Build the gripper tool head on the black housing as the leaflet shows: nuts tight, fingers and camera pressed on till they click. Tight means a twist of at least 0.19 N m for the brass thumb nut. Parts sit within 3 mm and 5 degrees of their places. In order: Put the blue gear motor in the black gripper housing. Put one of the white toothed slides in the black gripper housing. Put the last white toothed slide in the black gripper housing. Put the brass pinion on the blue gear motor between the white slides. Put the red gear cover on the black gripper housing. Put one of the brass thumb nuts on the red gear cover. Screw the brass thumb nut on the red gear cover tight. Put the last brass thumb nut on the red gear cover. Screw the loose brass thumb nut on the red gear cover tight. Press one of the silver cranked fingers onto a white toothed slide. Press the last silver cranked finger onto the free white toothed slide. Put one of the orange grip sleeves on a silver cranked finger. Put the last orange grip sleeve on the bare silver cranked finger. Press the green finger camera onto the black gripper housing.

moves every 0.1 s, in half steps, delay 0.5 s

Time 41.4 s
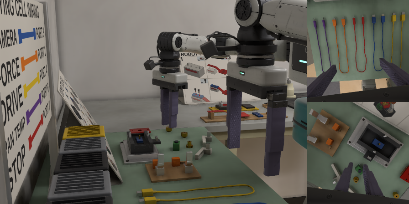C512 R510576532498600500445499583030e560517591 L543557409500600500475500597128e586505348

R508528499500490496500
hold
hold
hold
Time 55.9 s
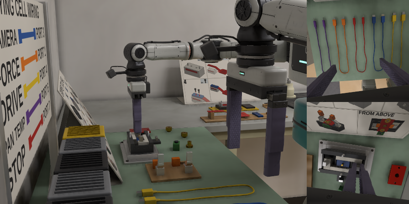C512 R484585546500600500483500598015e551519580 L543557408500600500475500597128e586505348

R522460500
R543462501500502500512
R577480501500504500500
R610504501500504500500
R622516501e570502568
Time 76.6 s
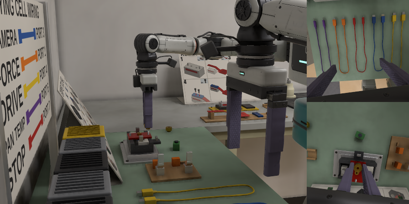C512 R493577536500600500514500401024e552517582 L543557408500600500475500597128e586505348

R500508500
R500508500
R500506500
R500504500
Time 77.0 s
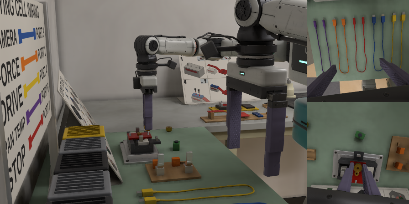C512 R493579536500600500514500401024e552517582 L543557408500600500475500597128e586505348

hold
hold
R500502500500548500500
R500502500500598500500e500500500
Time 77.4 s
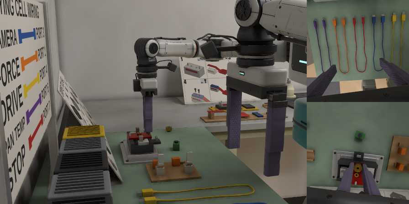C512 R493581536500600500514500401024e552518582 L543557408500600500475500597128e586505348

R500502500500612500500
R500502500500614500500
R500502500500614500500e501496502
R500502500500614500500
R500502500500614500500
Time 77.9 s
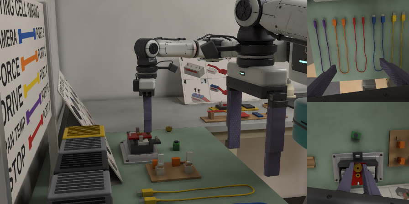C512 R493581536500600500488500401024e552519582 L543557408500600500475500597128e586505348

R500502500500614500500
R500502500500614500500
R500502500500614500500e500498500
R500502500500614500500
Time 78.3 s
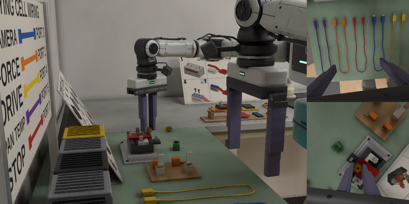C512 R493581536500600500417500445024e552518582 L543557408500600500475500597128e586505348

R500502500500614500500
R500502500500614500500
R500502500500614500500e500502500
R500502500500614500500
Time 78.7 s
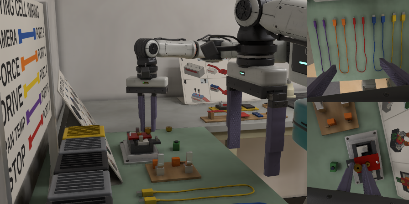C512 R493581536500600500404500529024e552519582 L543557408500600500475500597128e585506348

R500502500500614500500
R500502500500614500500e500500500
R500502500500614500500
R500502500500616500500
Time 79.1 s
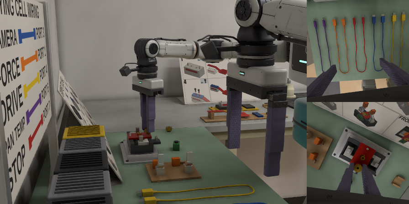C512 R493581536500600500460500592024e552520582 L543557408500600500475500597128e586505348

R498502501500616500500e500502500
R500502500500614500500
R500502500500614500500
R500500500500614500500e500500500
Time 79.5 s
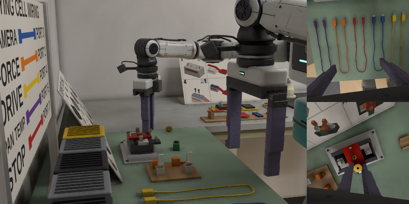C512 R493581536500600500535500594024e552520582 L543557408500600500475500597128e586505348

R500502500500606500514
R500502500500566500511
hold
hold
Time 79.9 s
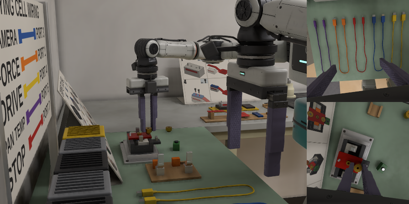C512 R493581536500600500594500533024e552520582 L543557408500600500475500597128e586505348

hold
R499498498500500500500
R499498498500492500500
R498498501500450500500
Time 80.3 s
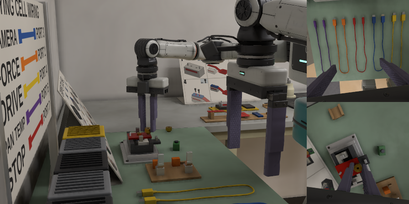C512 R493581536500600500592500462025e552521581 L543557408500600500475500597128e586505348

R498500501500406500500e501492502
R500500500500386500500
R500500500500382500500
R500500500500382500500
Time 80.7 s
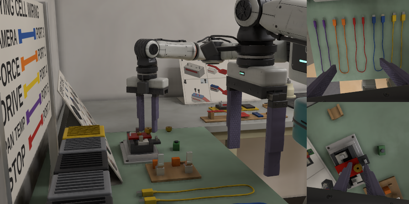C512 R493581535500600500593500462035e552521581 L543557408500600500475500597128e586505348

R501500502500384500500e501494502
R501500502500384500500
R500500500500382500500
R500500500502382499500
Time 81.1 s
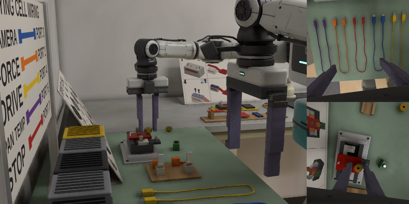C512 R493581535500600500595500531035e552520581 L543557408500600500475500597128e586506348

R500500500502384499500e499496498
R500500500500384500500
R500500500500382500500
R500502500500382500500e501494502
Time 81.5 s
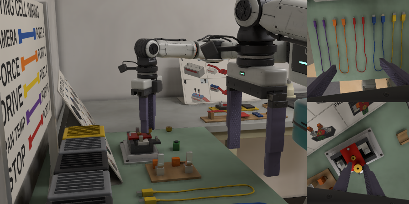C512 R493581536500600500535501594035e552520582 L543557408500600500475500597128e585506348

R500500500500382500500
R500498500500384500500
R499498498500384500500
R500500500500382500500
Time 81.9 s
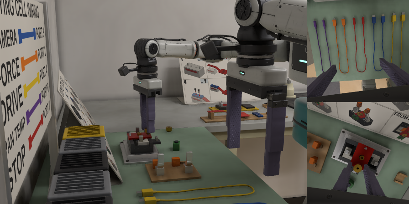C512 R493581536500600500449500586035e552519582 L543557408500600500475500597128e586505348

R500502500500382500500e500496500
R500502500500384500500
R500500500501384502500
R500500500500382500500
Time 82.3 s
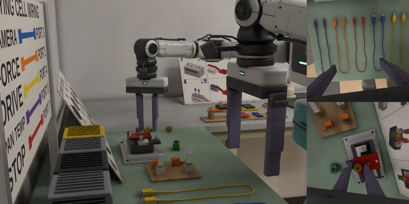C512 R493581536500600500401500513035e552519582 L543557408500600500475500597128e585506348

R500500500500382500500e501492502
R500500500498382501500
R500498500498392501479
R500500500500434500500
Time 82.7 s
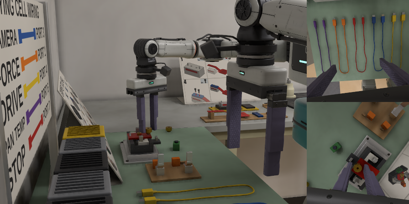C512 R493581535500600500428500431035e552519581 L543557408500600500475500597128e585505348

R500500500500476500500
R500500500
hold
hold
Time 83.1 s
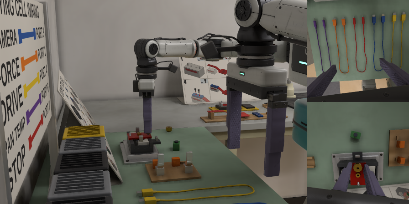C512 R493581536500600500498500400035e552518582 L543557408500600500475500597128e586506348

hold
hold
R500500500500550500500
R500500500500600500500e500498500
R500500500500616500500
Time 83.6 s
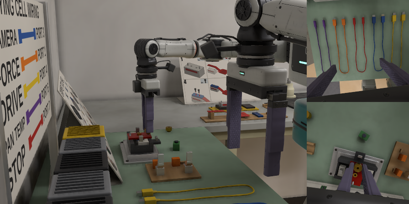C512 R493581536500600500528500404024e552518582 L543557408500600500475500597128e585506348

R500500500500618500500
R500500500500618500500
R500500500500616500500e497494499
R500500500500616500500
R500500500500618500500
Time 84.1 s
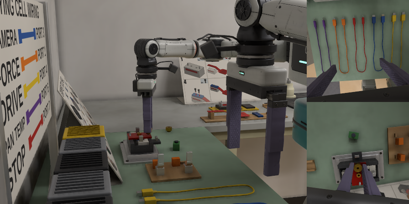C512 R493581536500600500480500402024e552518582 L543557409500600500475500597128e585505348

R500500500500618500500
R499500498500618500500
R499500498500618500500e500496500
R499500498500618500500
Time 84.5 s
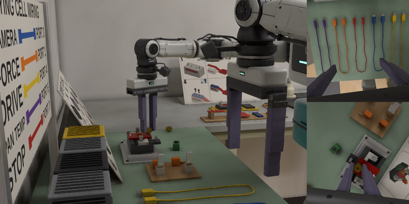C512 R493581536500600500417500445024e552518582 L543557408500600500475500597128e586505348

R498500501500616500500
R498500501500616500500
R498500501500618500500
R499500498500618500500e499500498
